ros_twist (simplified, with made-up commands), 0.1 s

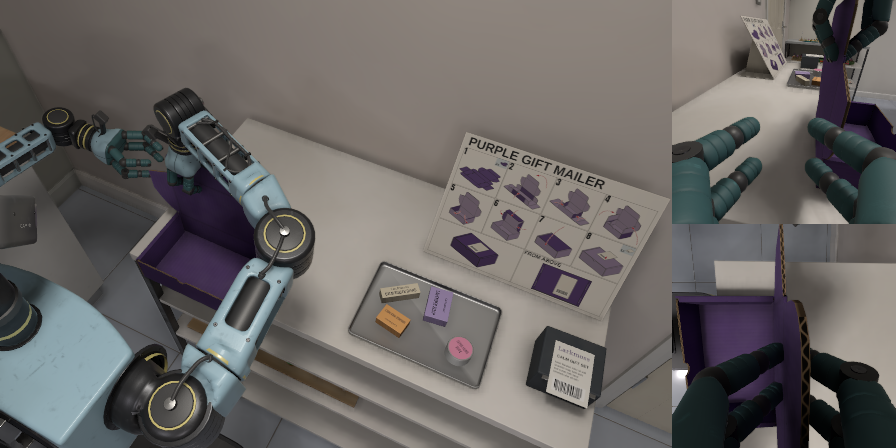R 489 73 211, 9 17 -98, 100 1 9, 0, tips 18 -5 129, 19 7 130, -19 6 130, -19 -6 130. L 536 231 157, 17 -97 -18, -98 -18 4, 36, tips 18 26 131, 19 -26 131, -19 -26 131, -19 26 131. Base. Camera -44 -490 1029, 56 24 -80, 44 -90 3

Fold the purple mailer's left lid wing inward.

right_twist: {linear: {x: 0.000, y: 0.000, z: 0.000}, angular: {x: 0.00, y: 0.00, z: 0.00}}
right_gripper: {position: 0.000}
right_thumb: {thumb_x: 0.000, thumb_y: 0.000, thumb_z: 0.000}
right_index: {index_x: 0.000, index_y: 0.000, index_z: 0.000}
right_middle: {middle_x: 0.000, middle_y: 0.000, middle_z: 0.000}
right_ring: {ring_x: 0.000, ring_y: 0.000, ring_z: 0.000}
left_twist: {linear: {x: -0.004, y: -0.094, z: 0.005}, angular: {x: 0.01, y: -0.08, z: 0.00}}
left_gripper: {position: 0.036}
left_thumb: {thumb_x: 0.000, thumb_y: 0.000, thumb_z: 0.000}
left_index: {index_x: 0.000, index_y: 0.000, index_z: 0.000}
left_middle: {middle_x: 0.000, middle_y: 0.000, middle_z: 0.000}
left_ring: {ring_x: 0.000, ring_y: 0.000, ring_z: 0.000}
cmd_vel: {linear: {x: 0.000, y: 0.000}, angular: {z: 0.00}}
